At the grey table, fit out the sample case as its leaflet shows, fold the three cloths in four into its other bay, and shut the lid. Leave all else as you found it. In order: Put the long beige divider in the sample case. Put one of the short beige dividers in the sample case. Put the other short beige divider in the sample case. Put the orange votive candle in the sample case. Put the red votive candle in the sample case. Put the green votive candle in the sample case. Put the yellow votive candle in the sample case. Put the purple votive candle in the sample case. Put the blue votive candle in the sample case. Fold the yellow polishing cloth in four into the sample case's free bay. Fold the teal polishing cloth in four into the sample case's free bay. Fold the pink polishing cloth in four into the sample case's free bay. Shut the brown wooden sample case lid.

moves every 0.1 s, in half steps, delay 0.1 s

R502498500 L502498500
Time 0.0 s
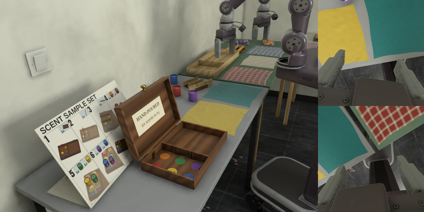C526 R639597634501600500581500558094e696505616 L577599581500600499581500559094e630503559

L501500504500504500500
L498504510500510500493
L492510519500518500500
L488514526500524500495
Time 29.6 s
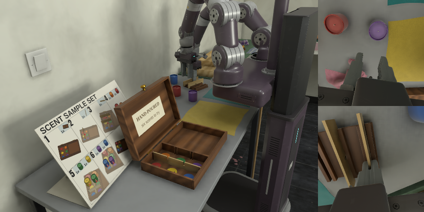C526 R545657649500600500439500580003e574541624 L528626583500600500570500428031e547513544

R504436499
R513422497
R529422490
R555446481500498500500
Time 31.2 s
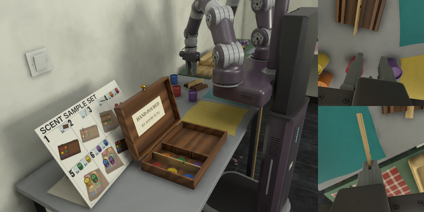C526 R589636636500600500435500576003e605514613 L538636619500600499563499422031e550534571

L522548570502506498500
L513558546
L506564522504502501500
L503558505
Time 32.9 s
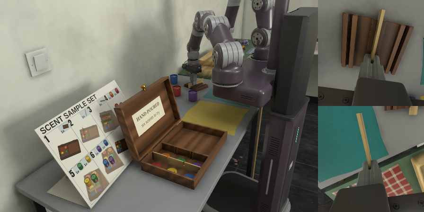C526 R591636636500600500434500575003e605514613 L541658633500600500560500420003e551554582

hold
R499498496
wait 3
L500484498
L500468498
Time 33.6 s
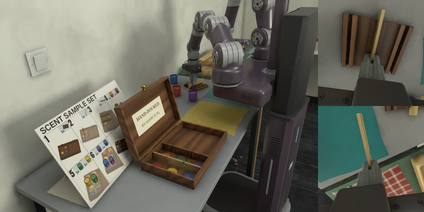C526 R590636636500600500434500575003e605514612 L541658633500600500560500420003e551554582

L501448496
L499434494
L502422482
L504424464
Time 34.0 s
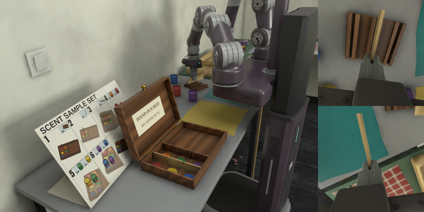C526 R590636636500600500434500575003e605514612 L541649632500600500560501420003e551547579

L508448436
L511478410498498500500
L512494398
L512496396498496500500
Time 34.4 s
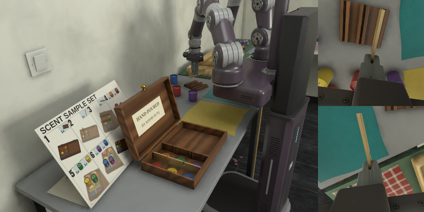C526 R590636636500600500434500575003e605514612 L543638621500600501560501420003e553533570

L512496398
L511498402498498500500
L509498410
L509498420498498500500
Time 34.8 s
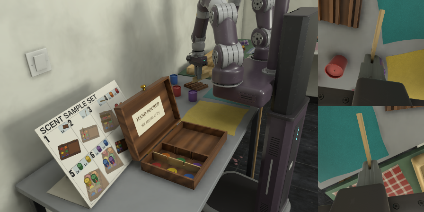C526 R590636636500600500434500575003e605514613 L546637598500600501562500422003e554522558

L508498432
L506500444
L505500456
L502498470500498500500
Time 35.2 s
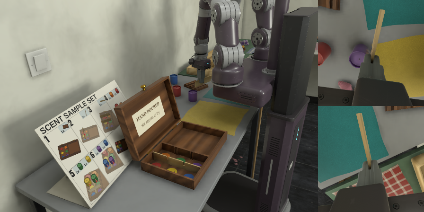C526 R590636636500600500434500575003e605514613 L547637585500600500563500422003e554518552

L502498482
hold
hold
hold
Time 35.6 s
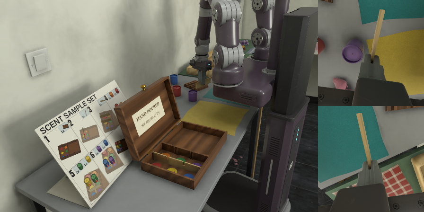C526 R590636636500600500434500575003e605514613 L547637582500600500563500423003e555518551

hold
hold
B497504502
B492512507
B485521512
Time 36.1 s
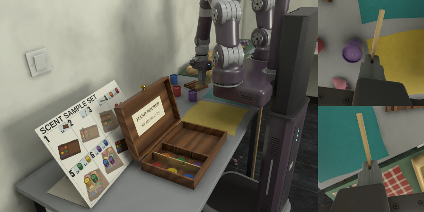C526 R589636634500600499434500575003e604514610 L547637581500600499564500423003e554518548

B479529517
B473536521
B469542525
B465548528
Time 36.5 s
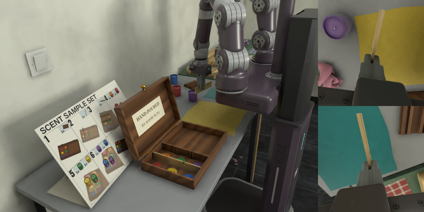C526 R583636617500600500430500571003e600514597 L544637562500600500568500426003e553518534

B461552531
B459555532
R501496496 B458556533
B458556533
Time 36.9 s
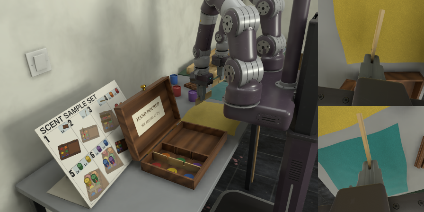C526 R574636584500600500423500564003e592514563 L540637524500600500575500434003e552518494

B459554533
B461552531
B464548529
B468543526
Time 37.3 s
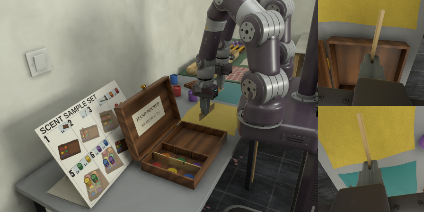C526 R568636556500600500418500558003e588514541 L539637494500600500580500440003e553518469

B473537522
B478530518
B484523513
B490514508
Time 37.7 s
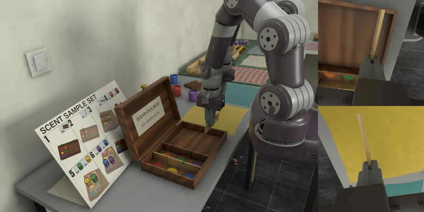C526 R566636534500600500415500552003e587514517 L541637470500600501584500445003e557518443

hold
hold
L497500503 B500500500
L485500493
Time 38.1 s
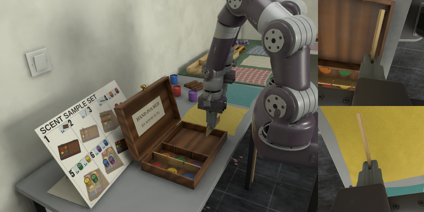C526 R565636533500600500414500552003e587514515 L541637469500600500584500446003e557518441

L470500479
L449500469
L434502465500498502500
L421504460
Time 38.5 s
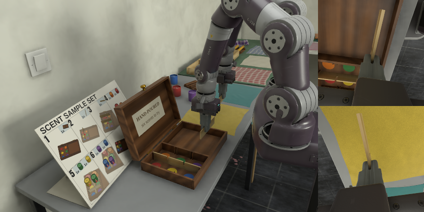C526 R566636532500600500414500552003e587514515 L531638464501600501584500446003e552518438

L414504455500498502500
L410504452500498502500
L411504450
L414504453498498502500
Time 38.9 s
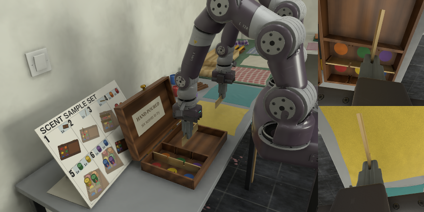C526 R565636533500600500414500552003e587514515 L513639454501600501585500447003e541521433

L418504456
L429508460
L442514467499498504500
L463526480
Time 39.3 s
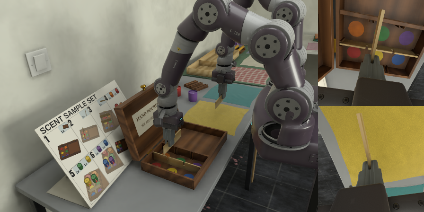C526 R565636533500600500414500552003e587514515 L499640447501600500585499448003e534524429

L484534490
L497532497
L500524498500500500500
hold
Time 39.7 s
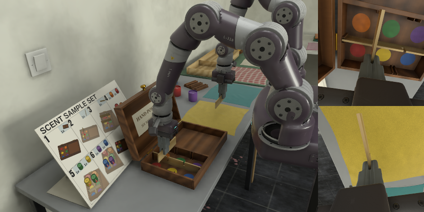C526 R565636533500600500414500552003e587514515 L495648445500600500586500448003e528530430

L502502498
hold
hold
L503502497
L501504494
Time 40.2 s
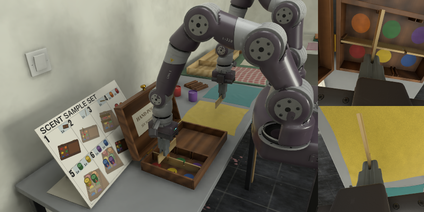C526 R565636533500600500414500552003e587514515 L496648445500600500586500448003e528530430

L501504494
L501502496
L503502497
L502504498
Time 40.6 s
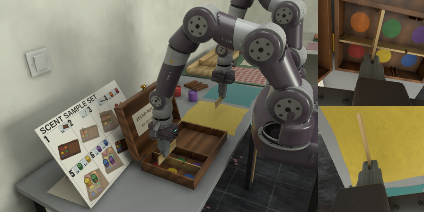C526 R565636533500600500414500552003e587514515 L496649444500600500586500448003e527531429

L502506498
L500508500
L500510498
L500512498
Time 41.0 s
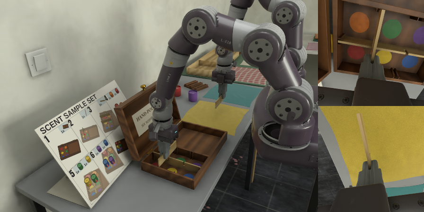C526 R565636533500600500414500552003e587514515 L496651444500600500586500448003e526532430

hold
hold
hold
hold
L502504498
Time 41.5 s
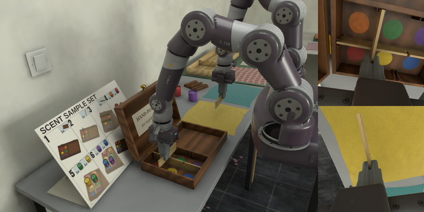C526 R565636533500600500414500552003e587514515 L496652444500600500586500448003e526533430

L502508498
L502510498
L502510500
L500512500
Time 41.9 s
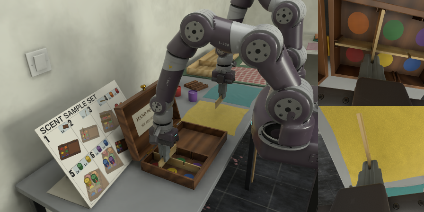C526 R565636533500600500414500552003e587514515 L496654444500600500586500448003e525534430

L500510498
hold
L502500498
hold
hold
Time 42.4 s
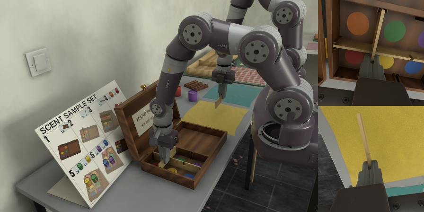C526 R565636533500600500414500552003e587514515 L496656444500600500586500448003e524536431

L502504498
L502510498
L500512498
L500510498
hold
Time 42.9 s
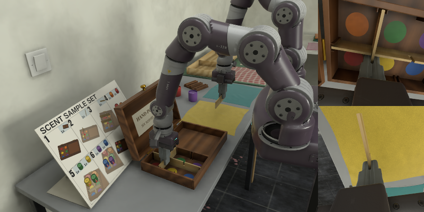C526 R565636533500600500414500552003e587514515 L496658444500600500586500448003e523538431

L502500500
hold
hold
L500500498500500500523
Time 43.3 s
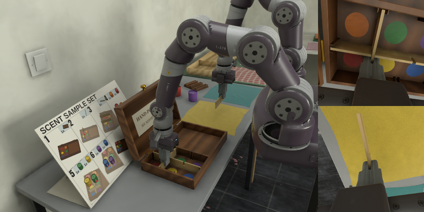C526 R565636533500600500414500552003e587514515 L496659444500600500586500448003e523538431

hold
hold
hold
L502496500
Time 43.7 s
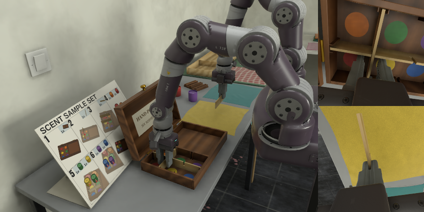C526 R565636533500600500414500552003e587514515 L496659444500600500586500448026e523538431

L502484500
R501498496 L502468498
R494498482 L501448496500498500500
R483500466 L502434492500496500507
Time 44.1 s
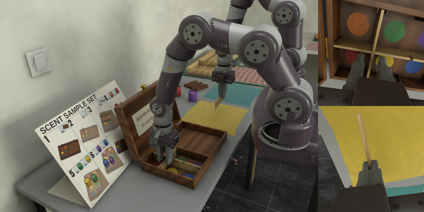C526 R565636532500600500414500552003e587514515 L496654444500600500586500448026e524536431

R469502444 L496432479500486500500
R460502428 L494440462500474500513
R453502414 L492452453500466500500
R450502407 L492464453500464498505
